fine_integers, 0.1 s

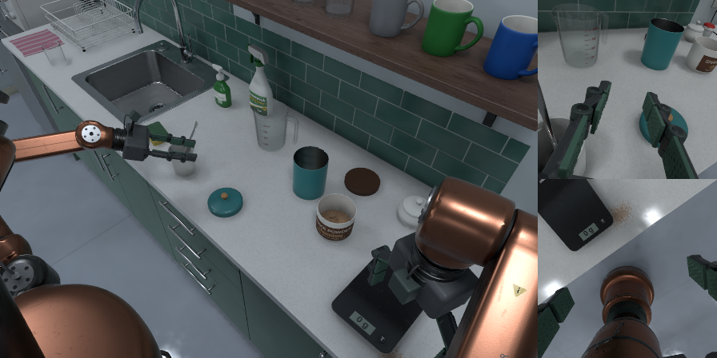R 538 -389 1227, 0 0 -100, -34 -94 0, 138. L 624 355 1066, 78 -48 -40, -55 -83 -8, 46. Camera 219 -429 1824, 47 50 -73, 72 -70 -2
53848,-38866,122722,-30902,5447,-36,13800,62436,35452,106648,23139,-7598,15516,4598

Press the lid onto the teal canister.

53863,-38872,122736,-30890,5444,-26,13800,63005,28639,104789,22453,-10560,12370,4600
